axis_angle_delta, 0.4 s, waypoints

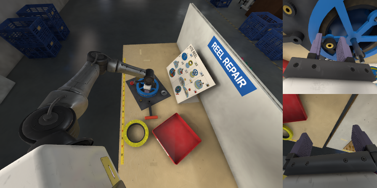R 400 -340 361, 0 0 -100, 0 -100 0, 94. L 503 361 67, 0 0 -100, 78 62 0, 36. Head 52 60. Camera 200 53 742, 30 39 -87, 79 -61 0

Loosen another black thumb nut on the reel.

right position: 0.0 0.0 0.0
left position: 0.0 0.0 0.0; rotation: 0.00 0.00 -1.00 55.6
head: -0.2 0.0
